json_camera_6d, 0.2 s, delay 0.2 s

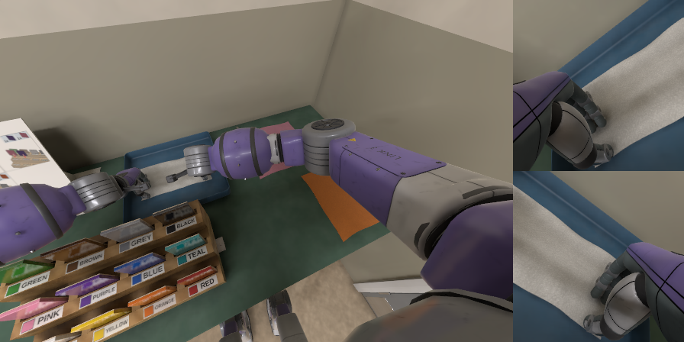R -194 7 628, -2 55 83, -38 -77 51, 23, tips 15 28 124, 21 66 125, 4 66 125, -12 67 122. L -377 66 587, -2 55 84, 39 78 -50, 24, tips 15 -27 124, 21 -66 125, 4 -66 125, -13 -67 122. Base. Head -15 55. Camera 541, 0 -57 -82
{"right": {"position": [-0.194, 0.007, 0.628], "rotation": [-0.923, 0.312, -0.225, -0.384, -0.772, 0.507], "gripper": 0.023, "thumb": [0.015, 0.028, 0.124], "index": [0.021, 0.066, 0.125], "middle": [0.004, 0.066, 0.125], "ring": [-0.012, 0.067, 0.122]}, "left": {"position": [-0.377, 0.066, 0.587], "rotation": [0.921, -0.314, 0.229, 0.388, 0.777, -0.496], "gripper": 0.024, "thumb": [0.015, -0.027, 0.124], "index": [0.021, -0.066, 0.125], "middle": [0.004, -0.066, 0.125], "ring": [-0.013, -0.067, 0.122]}, "base": [0.000, 0.000, 0.000], "head": [-0.262, 0.958]}

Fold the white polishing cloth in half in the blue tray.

{"right": {"position": [-0.194, 0.013, 0.637], "rotation": [-0.923, 0.312, -0.225, -0.384, -0.772, 0.507], "gripper": 0.024, "thumb": [0.015, 0.027, 0.124], "index": [0.021, 0.066, 0.125], "middle": [0.004, 0.067, 0.125], "ring": [-0.012, 0.067, 0.122]}, "left": {"position": [-0.378, 0.071, 0.596], "rotation": [0.921, -0.315, 0.229, 0.388, 0.777, -0.496], "gripper": 0.023, "thumb": [0.015, -0.027, 0.124], "index": [0.021, -0.065, 0.125], "middle": [0.004, -0.066, 0.125], "ring": [-0.013, -0.067, 0.122]}, "base": [0.000, 0.000, 0.000], "head": [-0.260, 0.958]}
